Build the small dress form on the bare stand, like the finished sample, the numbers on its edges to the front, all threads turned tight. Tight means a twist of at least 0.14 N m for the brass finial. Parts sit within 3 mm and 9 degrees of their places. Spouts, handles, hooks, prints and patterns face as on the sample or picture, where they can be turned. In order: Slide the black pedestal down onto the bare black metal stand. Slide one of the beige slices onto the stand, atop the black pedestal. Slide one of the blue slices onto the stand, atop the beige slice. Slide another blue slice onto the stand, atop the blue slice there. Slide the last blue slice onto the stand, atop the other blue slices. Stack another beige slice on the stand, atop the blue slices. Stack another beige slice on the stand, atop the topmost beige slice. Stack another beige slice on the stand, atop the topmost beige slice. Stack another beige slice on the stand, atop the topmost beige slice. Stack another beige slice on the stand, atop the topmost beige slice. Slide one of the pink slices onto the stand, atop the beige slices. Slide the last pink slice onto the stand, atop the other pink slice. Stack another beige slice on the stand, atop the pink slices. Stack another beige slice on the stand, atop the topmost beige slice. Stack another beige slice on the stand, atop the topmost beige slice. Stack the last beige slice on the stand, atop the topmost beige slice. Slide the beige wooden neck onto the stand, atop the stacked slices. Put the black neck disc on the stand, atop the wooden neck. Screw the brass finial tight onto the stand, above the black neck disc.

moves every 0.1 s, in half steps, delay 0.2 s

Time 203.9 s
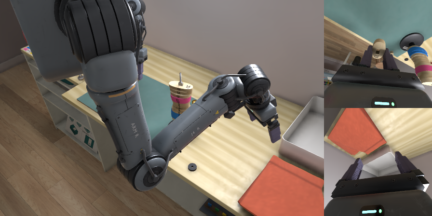C541 R568663410532594513463500593094e478635357 L459680511493596474597500474033e414566559

L541466471500462500500
L541464471499462498500
L541464471500462500500
L541464471500462500500
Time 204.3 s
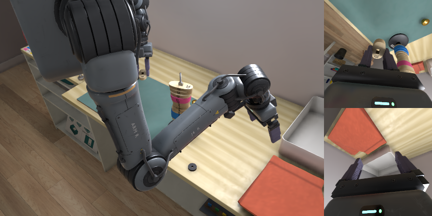C541 R568663410532594513463500593094e478635357 L468672505501596473600500503033e416566559

L541464471500462500500
L542464472500462500500
L542464472500464500500
L541464471500462500500e540500501
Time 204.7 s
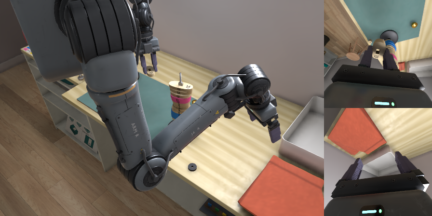C541 R568663410532594513463500593094e478635357 L477664499509596474595500532033e419566559

L539464472500462500500
L541464474500462500500
L541468474500462500500
L541472471500464500500
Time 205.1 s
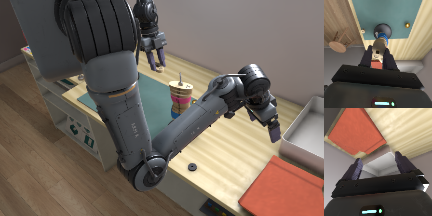C541 R568663410532594513463500593094e478635357 L486656492516596478582500557033e427566559

L544478471500466500500
L545486470500466500500
L545496467500468500500
L547502466500472500500
